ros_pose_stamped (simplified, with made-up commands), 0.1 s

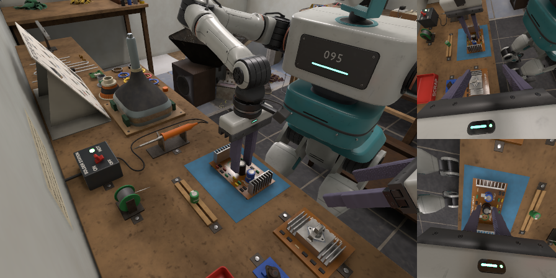R 425 -43 41, 0 0 -100, 99 -10 0, 33. L 400 198 135, -7 -64 -77, -99 11 0, 94. Base. Camera 822 253 517, -53 -57 -63, -73 68 0
right_pose: {position: {x: 0.4249, y: -0.0433, z: 0.0411}, orientation: {x: -0.742, y: -0.671, z: 0.000, w: 0.001}}
right_gripper: {position: 0.0334}
left_pose: {position: {x: 0.4001, y: 0.1985, z: 0.1352}, orientation: {x: 0.628, y: -0.699, z: 0.230, w: 0.254}}
left_gripper: {position: 0.0940}
base: {forward: 0.0000, left: 0.0000, turn_left: 0.000}

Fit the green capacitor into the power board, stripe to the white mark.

right_pose: {position: {x: 0.4285, y: -0.0431, z: 0.0711}, orientation: {x: -0.733, y: -0.680, z: 0.000, w: 0.001}}
left_pose: {position: {x: 0.4000, y: 0.1985, z: 0.1351}, orientation: {x: 0.628, y: -0.699, z: 0.230, w: 0.254}}
